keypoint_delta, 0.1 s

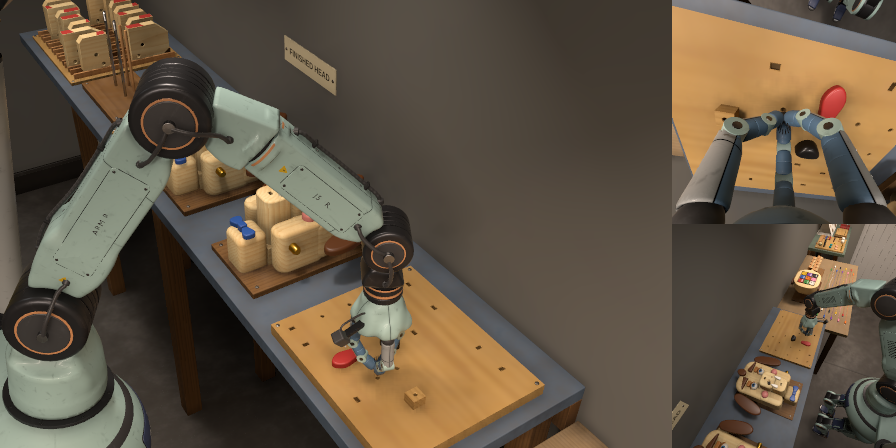R 84 923 876, 0 100 -1, -25 1 97, 3, tips 0 -9 146, 8 4 146, -9 5 146. Base. Camera 957, 1 59 80, 100 -2 0

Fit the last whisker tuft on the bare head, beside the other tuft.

R498467507499499505501499496t500509495i487492492m513493493
